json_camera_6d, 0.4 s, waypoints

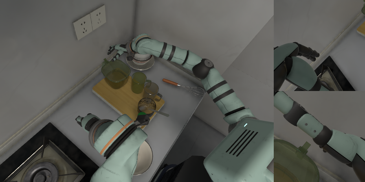R -112 -171 873, -37 55 75, -73 -67 13, 73, tips 103 4 28, 18 89 104, 3 90 105. L -111 116 462, -9 53 85, 79 55 -26, 81, tips 13 10 103, 18 -89 104, 3 -90 105. Camera 796, 9 -52 -85
{"right": {"position": [-0.112, -0.171, 0.873], "rotation": [-0.570, 0.499, -0.652, -0.734, -0.667, 0.131], "gripper": 0.073, "thumb": [0.103, 0.004, 0.028], "index": [0.018, 0.089, 0.104], "middle": [0.003, 0.090, 0.105]}, "left": {"position": [-0.111, 0.116, 0.462], "rotation": [0.603, -0.647, 0.466, 0.793, 0.551, -0.259], "gripper": 0.081, "thumb": [0.013, 0.010, 0.103], "index": [0.018, -0.089, 0.104], "middle": [0.003, -0.090, 0.105]}}

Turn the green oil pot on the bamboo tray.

{"right": {"position": [-0.113, -0.163, 0.885], "rotation": [-0.574, 0.503, -0.646, -0.733, -0.667, 0.132], "gripper": 0.073, "thumb": [0.103, 0.004, 0.028], "index": [0.018, 0.089, 0.104], "middle": [0.003, 0.090, 0.105]}, "left": {"position": [-0.112, 0.116, 0.462], "rotation": [0.603, -0.647, 0.466, 0.793, 0.552, -0.259], "gripper": 0.081, "thumb": [0.013, 0.010, 0.103], "index": [0.018, -0.089, 0.104], "middle": [0.003, -0.090, 0.105]}}
